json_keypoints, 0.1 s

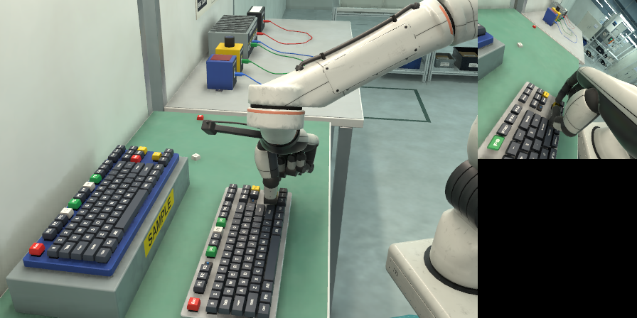R 446 -126 31, -2 -5 -100, -41 -91 6, 2, tips 25 48 155, 26 80 157, 9 64 89, -14 61 80, -31 59 73. Camera 680 687 564, -17 -86 -47, -98 20 0
{"arm": {"points": [448.8, -119.9, 150.4, 450.5, -115.7, 30.0, 441.2, -136.1, 31.2], "thumb": [24.5, 48.2, 154.8], "index": [25.7, 79.8, 157.2], "middle": [9.3, 64.0, 89.3], "ring": [-14.3, 61.2, 79.6], "little": [-31.0, 59.0, 72.6]}}

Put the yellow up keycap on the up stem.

{"arm": {"points": [448.9, -120.5, 147.8, 450.3, -117.1, 27.4, 441.9, -135.6, 28.5], "thumb": [25.4, 55.3, 151.8], "index": [26.8, 73.0, 153.8], "middle": [9.3, 64.1, 89.2], "ring": [-14.5, 61.6, 79.1], "little": [-30.1, 58.3, 72.6]}}
